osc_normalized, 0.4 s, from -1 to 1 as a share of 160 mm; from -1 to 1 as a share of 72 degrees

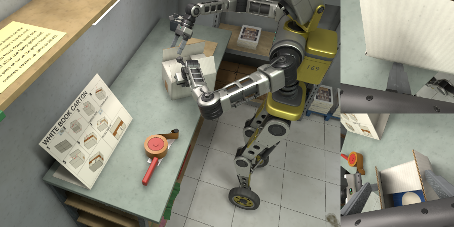R 563 -3 237, 19 59 -79, 61 -70 -37, 110. L 474 110 118, 29 -34 -90, -76 -65 0, 0. Base. Camera 130 1109 1082, 26 -61 -75, -92 -39 0

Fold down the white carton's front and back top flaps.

[-0.155, 0.126, -0.164, 0.074, 0.018, 0.067, -1.00, -0.038, 0.051, 0.067, 0.002, 0.001, 0.000, 0.73, 0.000, 0.000, 0.000]
